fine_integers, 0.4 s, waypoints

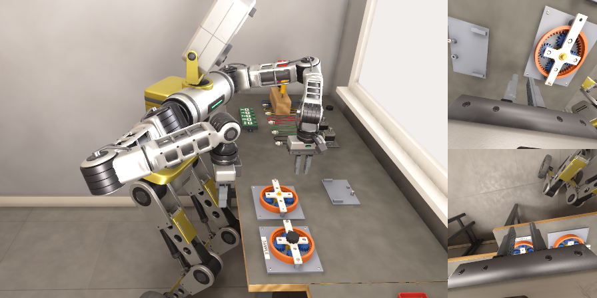R 290 -310 161, 0 0 -100, -53 84 0, 30. L 417 35 90, 0 0 -100, -85 -52 0, 20. Base. Camera 618 -1016 773, -36 78 -51, 90 44 4
29001,-31002,16120,8743,-30152,-11,2962,41684,3519,9003,27398,-15321,30,1977,0,0,0

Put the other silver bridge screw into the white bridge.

28997,-30993,16099,8741,-30150,-12,2962,56854,9690,8313,27558,-15092,102,1976,-9,0,1
